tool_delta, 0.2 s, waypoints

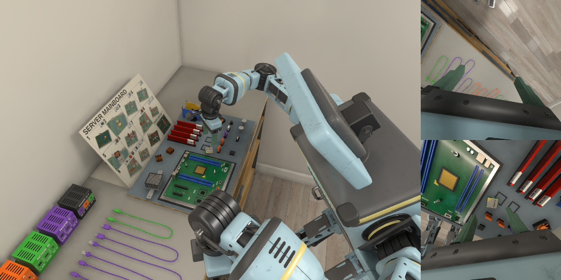R 1 844 901, -1 100 2, -46 -2 89, 63. L 10 648 269, 0 100 0, 18 0 -98, 110. Base. Camera 947, 0 69 72, 100 0 0

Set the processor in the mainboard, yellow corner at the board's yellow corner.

R500499539498504535473 L500500500 B500500500
